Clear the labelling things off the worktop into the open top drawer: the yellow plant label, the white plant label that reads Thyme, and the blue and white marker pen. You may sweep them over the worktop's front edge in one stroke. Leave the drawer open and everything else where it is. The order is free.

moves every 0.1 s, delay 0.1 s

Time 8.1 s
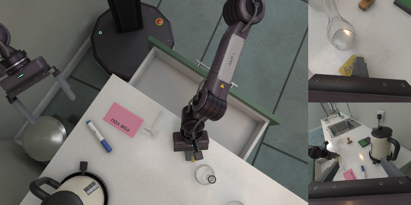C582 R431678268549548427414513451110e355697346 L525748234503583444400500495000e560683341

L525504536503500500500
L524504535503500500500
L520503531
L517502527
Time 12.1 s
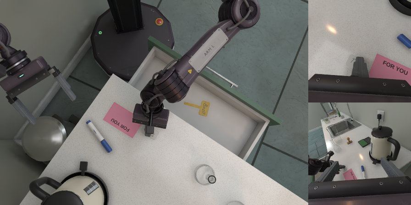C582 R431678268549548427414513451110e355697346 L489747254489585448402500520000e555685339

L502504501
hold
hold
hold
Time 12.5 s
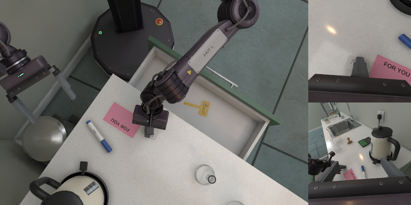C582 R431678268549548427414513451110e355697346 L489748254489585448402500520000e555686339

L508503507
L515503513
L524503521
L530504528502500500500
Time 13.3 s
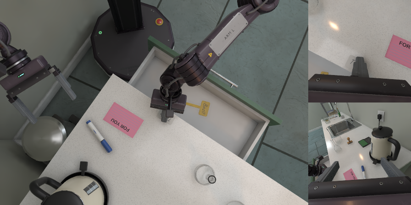C582 R431678268549548427414513451110e355697346 L505748269489586450402500520000e570685350

L517499525
L516496524
L514486521
L512478517
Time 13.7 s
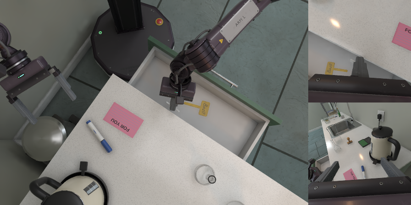C582 R431678268549548427414513451110e355697346 L512747279490587451402500520000e578684359

L508477511
L505483507
L502490504
hold
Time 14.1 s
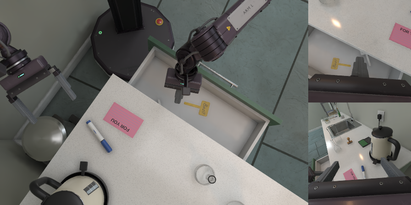C582 R431678268549548427414513451110e355697346 L516738283490586451402500520000e582680362

hold
hold
hold
hold
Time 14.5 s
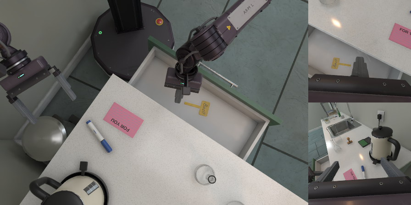C582 R431678268549548427414513451110e355697346 L515738283490587451402500520000e582680362

hold
L500500500
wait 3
R503506501502500501460e495493500 L507498502500499500540
R505515500505499503460e489484500 L517496503499497500540
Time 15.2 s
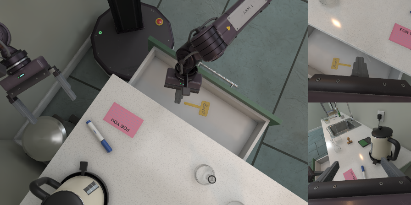C582 R431678268549548427414513451110e355697346 L515738283490587451402500520000e582680362

R509526499507498505460e488478498 L528493504499494500540
R513535499510498506500e491477493 L538492504499491500540
R514544498513498508460e499481484 L546490504498489500540
R515549497514497509467e507485477 L552489505498488500540
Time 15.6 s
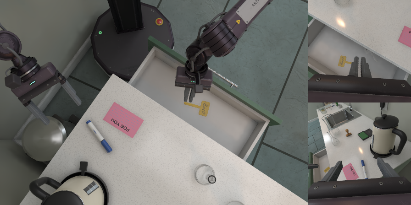C582 R435689267547559434414513451084e351688345 L527736284494586449401500512013e586677369

R515551497513498511500e514490472 L554488505498488500540
R513551497512498513500e519493470 L554487505498488500540
R510552497510499514500e519493473 L554488505498487499540
R507552497507499514500e518493477 L554488505498487499539
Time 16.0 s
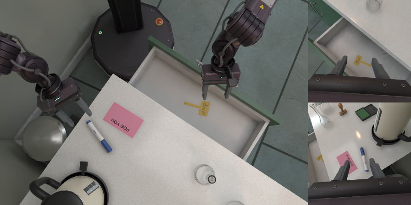C582 R441711265537578449414509450051e356683334 L550731286504584447400500494071e593672382

R503546497504498510500e511497487 L553488506498488500500
R500539497502497505500e505504497 L552488506498488500500
R499528499501497502500 L546489506498489499500
R499518500501497500500 L538490504498491499500
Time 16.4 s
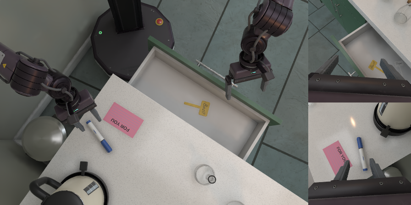C582 R443732263526586456415499448051e360682328 L574726288514583446403500475110e595666393

R499509500 L527493503499493500500
L517496503500495500500
L508497502
L502498501
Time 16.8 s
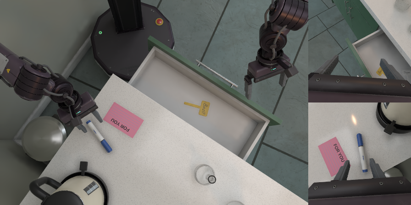C582 R443737262527587458416500446051e360683329 L587724289520582447407500464110e596664397

hold
hold
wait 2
R499499501 L498499501
R499498502
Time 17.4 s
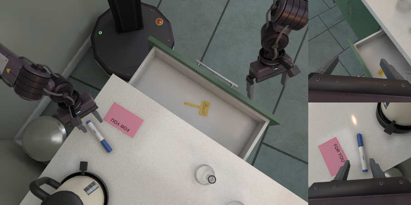C582 R443737262527586458416500446051e360683329 L587723289521582447407500464110e596664397

hold
R499499501
hold
R499500500 L499499500
R501503496
